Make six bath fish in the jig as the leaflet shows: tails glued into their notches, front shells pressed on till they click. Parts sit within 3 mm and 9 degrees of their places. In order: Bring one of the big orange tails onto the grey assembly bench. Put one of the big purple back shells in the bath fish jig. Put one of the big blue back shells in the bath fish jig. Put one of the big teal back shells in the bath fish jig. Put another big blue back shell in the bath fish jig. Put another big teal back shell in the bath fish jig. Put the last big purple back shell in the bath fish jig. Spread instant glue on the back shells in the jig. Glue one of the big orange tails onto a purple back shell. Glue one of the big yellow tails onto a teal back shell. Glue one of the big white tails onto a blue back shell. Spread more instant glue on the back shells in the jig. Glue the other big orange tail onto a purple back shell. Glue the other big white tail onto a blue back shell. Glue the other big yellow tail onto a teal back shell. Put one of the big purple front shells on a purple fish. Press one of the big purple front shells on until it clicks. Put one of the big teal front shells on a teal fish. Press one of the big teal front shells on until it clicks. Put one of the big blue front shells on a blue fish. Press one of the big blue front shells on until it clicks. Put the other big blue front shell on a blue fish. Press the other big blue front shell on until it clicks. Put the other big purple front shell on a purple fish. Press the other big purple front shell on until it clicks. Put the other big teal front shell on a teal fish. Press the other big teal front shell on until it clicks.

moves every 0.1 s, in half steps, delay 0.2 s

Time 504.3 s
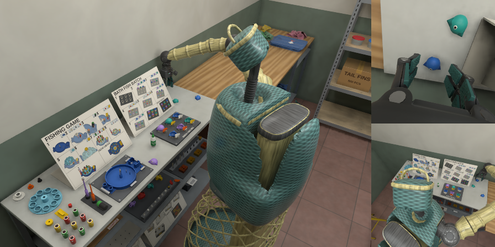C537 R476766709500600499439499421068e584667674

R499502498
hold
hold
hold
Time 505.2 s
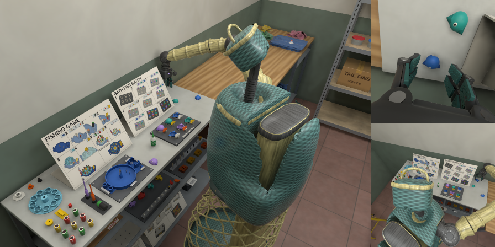C537 R475766709500600500439500421068e583667674

R502512499
R502534499
R502548499
R500546500
R500534500e497522503
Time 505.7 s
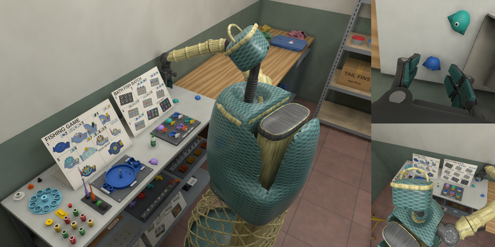C537 R476770709500600500439499421068e583669674

R501524497502498499500
R500514500
R497504499500500500500
R499502498
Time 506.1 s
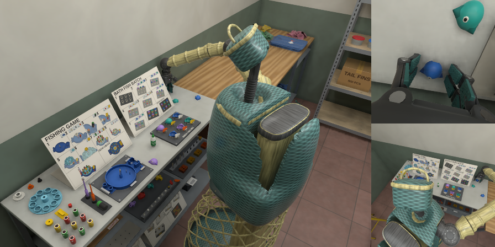C537 R476778709500600500439500420068e581673675

hold
R500502500500500500482
hold
hold
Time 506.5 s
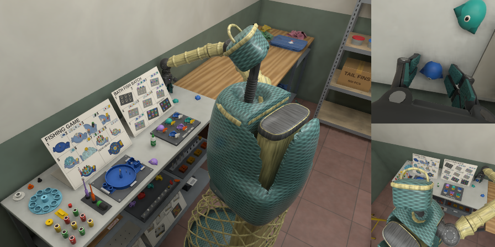C537 R476778709500600500439500420069e581673675

hold
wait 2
R499506498500500500490
hold
hold
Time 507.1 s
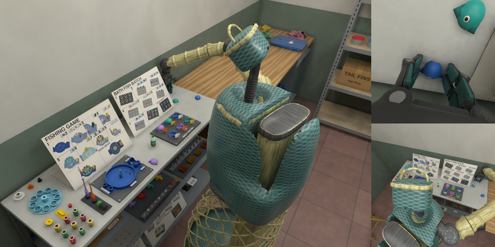C537 R476778709500600500439500420057e581673675

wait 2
R500494500
R500480500
R501456497
R506438492e518470498
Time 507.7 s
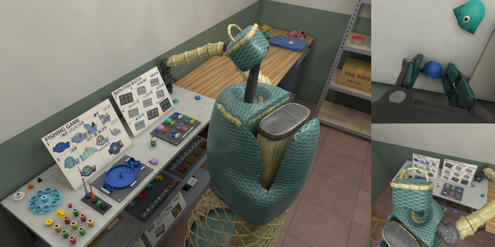C537 R476778709500600500439500420057e581673675

R521424479e538460501
R537420463499498498500e556448499
R558440444497496499500e571450501
R572470427497496499500e582462502
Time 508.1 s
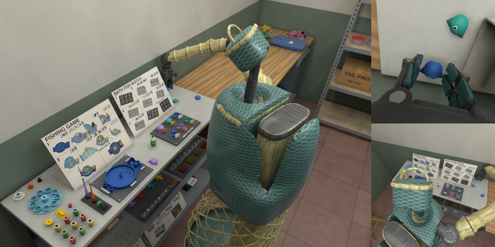C537 R478766707500600501439500420057e587666674

R578488421e584470501
R580498421497498499500e579476498
R575500418497496499500e577482497
R569500412497496499500e566486496
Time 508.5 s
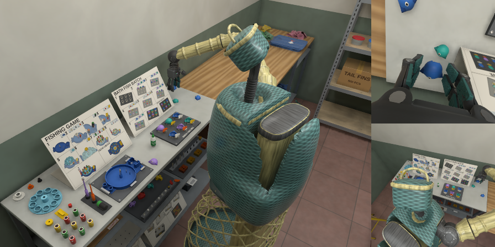C537 R492757692500600501441500419057e604656674

R547498402497496499500e544484495
R523498392499496498500e513484494
R495502390499496498500e479482494
R474502391e454480493
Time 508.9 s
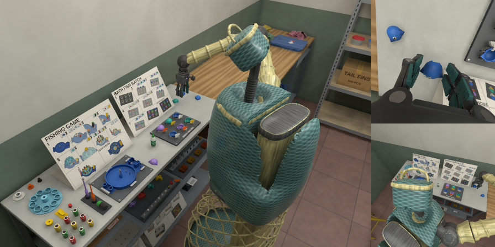C537 R507757673499600500444500417057e618652673

R465504394497498499500e437482492
R462508399e432486492
R467514414498498501500e437494492
R475518434e450500495
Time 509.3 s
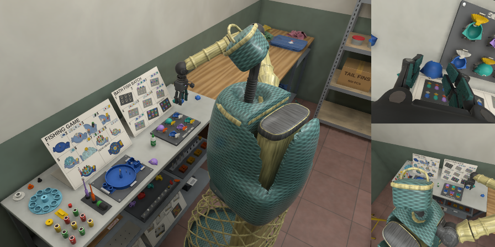C537 R503757649500600501445501416057e609648672

R484516457498498501500
R490512474
hold
hold
